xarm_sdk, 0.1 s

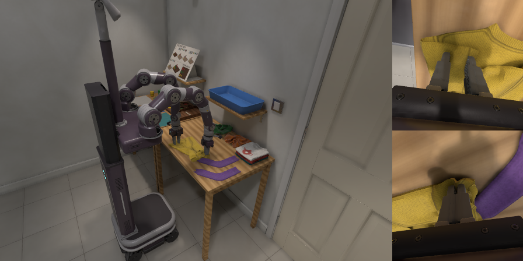R 467 -174 25, -4 2 -100, -19 -98 -1, 3. L 348 59 26, 0 0 -100, 100 0 0, 26. Base. Camera -306 -1193 951, 48 72 -50, 84 -54 2
right.set_servo_cartesian([466.5, -173.9, 25.3, -179.6, 2.7, -11.2])
right.set_gripper_position(28)
left.set_servo_cartesian([348.2, 58.7, 25.5, -179.8, 0.1, 90.0])
left.set_gripper_position(238)
base.move(0.0, 0.0, 0.0)

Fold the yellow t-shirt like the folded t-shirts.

right.set_servo_cartesian([466.6, -173.9, 25.1, -179.6, 2.7, -11.2])
right.set_gripper_position(3)
left.set_servo_cartesian([349.2, 58.9, 25.7, -179.8, 0.1, 90.0])
